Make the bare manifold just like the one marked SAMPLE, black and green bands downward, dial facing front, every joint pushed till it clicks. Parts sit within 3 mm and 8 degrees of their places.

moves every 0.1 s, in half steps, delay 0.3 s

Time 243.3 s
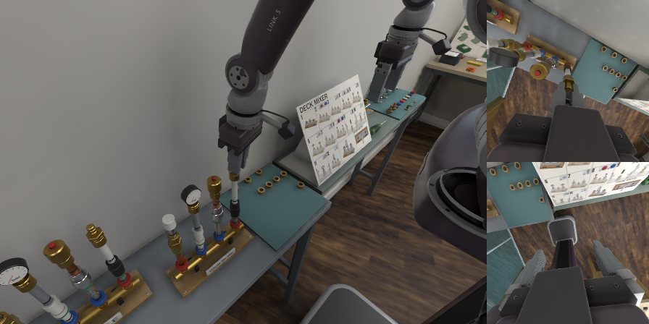C541 R591577410499600500572500569094e631469385 L495600359489599507551500586013e534484336

hold
hold
hold
hold
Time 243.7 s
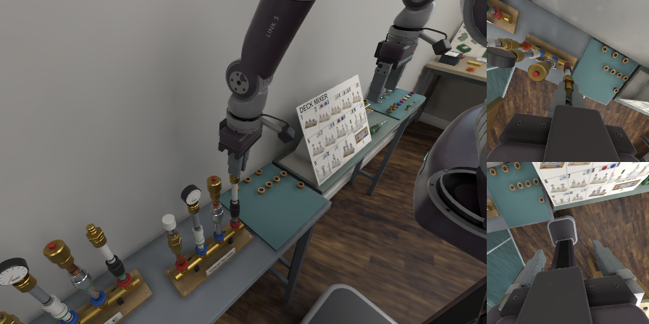C541 R591577410499600500572500569094e631469385 L495602359489599507551500586013e533486336

L503498501
hold
hold
L502496499
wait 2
L503510501
L503524501
L502530499
L503526498
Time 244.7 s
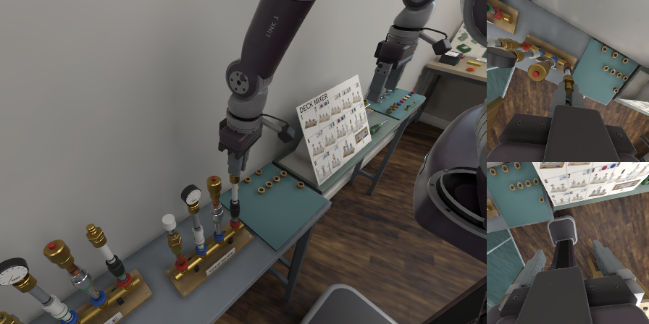C541 R591577410499600500572500569094e631469385 L495602359489599507551500586013e533486336

L505528497
hold
hold
hold
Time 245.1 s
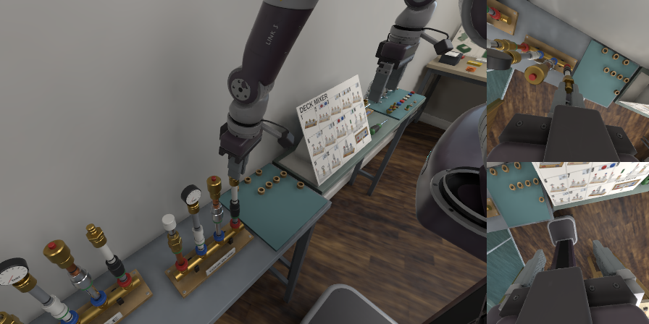C541 R592577410499600500572501569094e631468385 L495605359487599507551500586013e532488337

L503512498
L505500497
L503494498
L503492498499500498500
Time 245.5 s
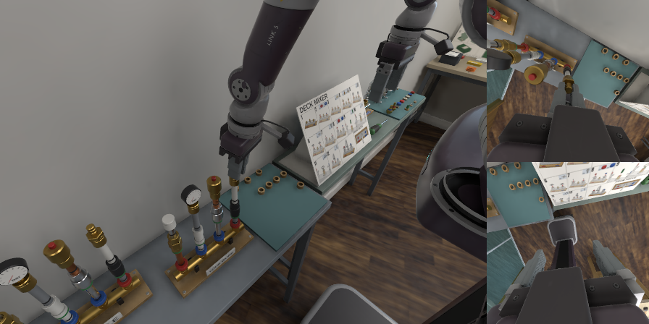C541 R592577410499600500572501569094e631469385 L495605359487599507551500586013e532488337

hold
hold
hold
hold
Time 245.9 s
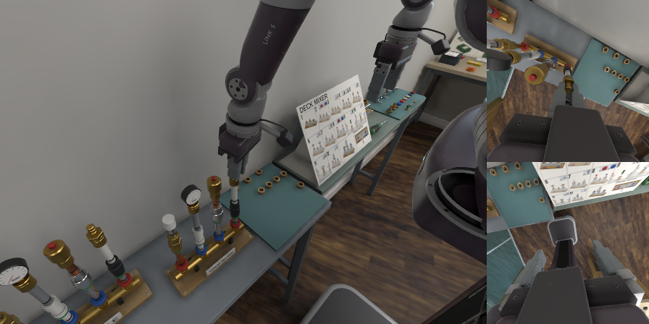C541 R590577410500600500572500569094e631469385 L494605359489599507551500586013e532488337

L502492499500500500513
hold
hold
hold
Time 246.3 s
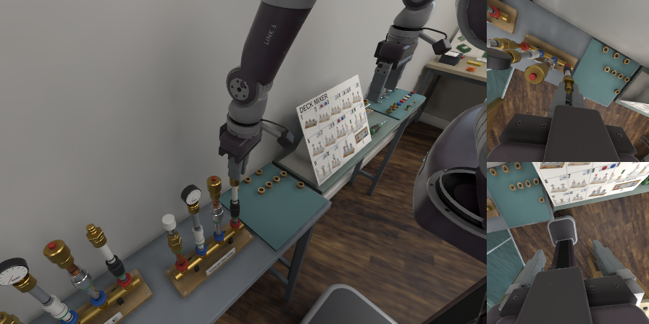C541 R591577410499600500572500569094e631468385 L495605359489599507551500586013e532487337

L503496501
L503476501
L504452495
L510430482501502502500
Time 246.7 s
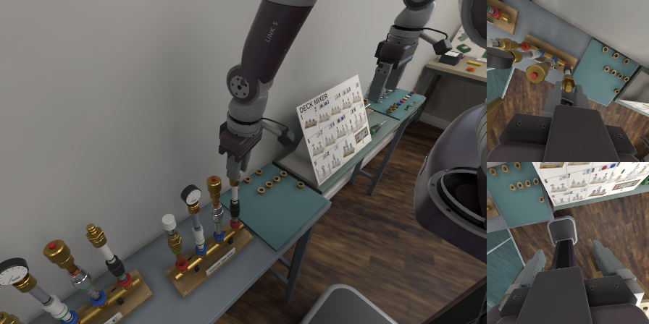C541 R591577410499600500572500569094e631468385 L495604359489599507551500586026e533487337

L518422462501504502500
L528432436501506502500
L536454417501508502540
L540474407502506503540
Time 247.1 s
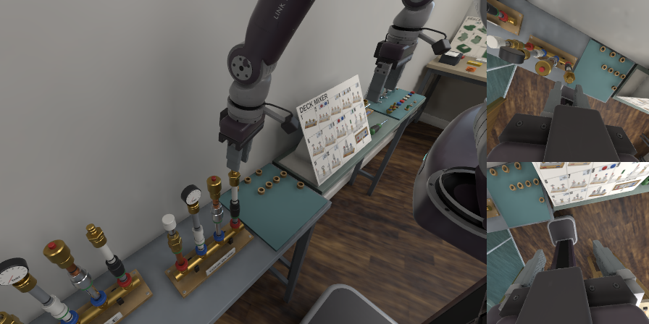C541 R591577410500600500572500569094e631469385 L496593357488599507552500585026e537481333

L541490409502506503540
L534502420499506503527
L528514436498504501500
L519520459
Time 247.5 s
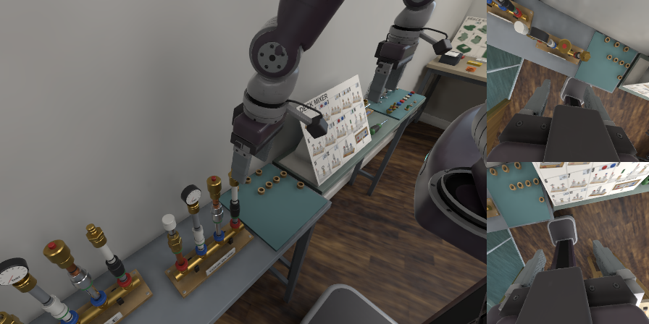C541 R591577410499600500572500569094e631469385 L503584340486598510556500583081e547472322

L512522478500502500500
L505514490
hold
hold
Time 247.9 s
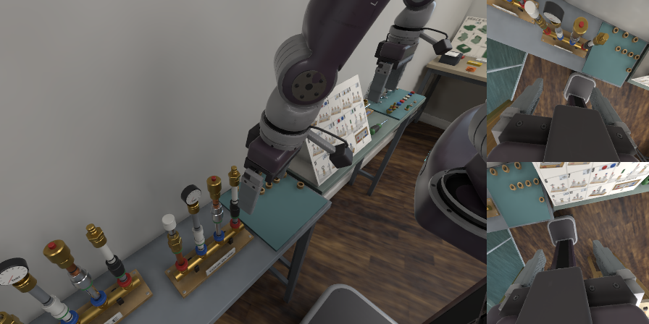C541 R591577410499600500572500569094e631469385 L507587329485598511558500581094e550470315

hold
hold
hold
hold
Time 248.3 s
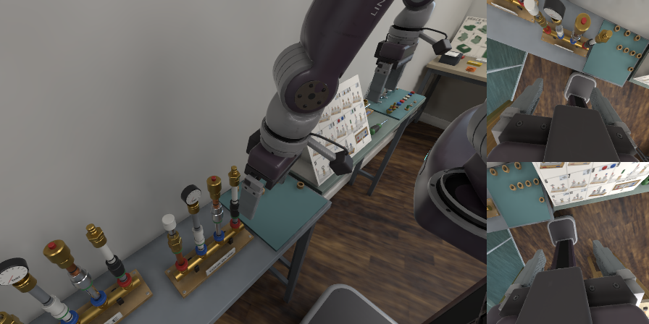C541 R591577410499600500572500569094e631469385 L507589328485598511559500581094e549471315

hold
hold
hold
hold
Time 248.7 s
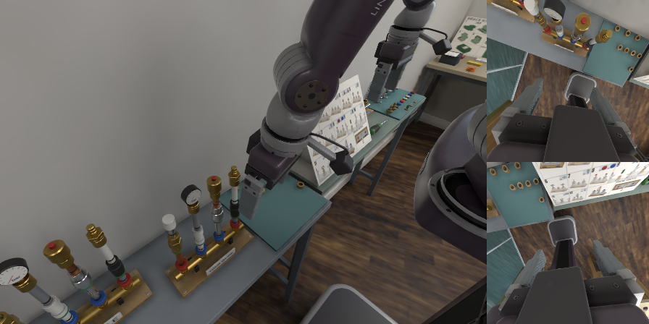C541 R591577410499600500572500569094e631469385 L508589328485598511559500581094e549471315

hold
hold
hold
hold
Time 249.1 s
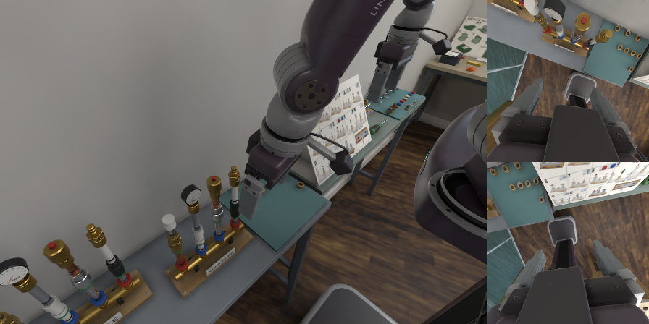C541 R591577410499600500572500569094e631469385 L508589328485598511559500581094e549471315

done
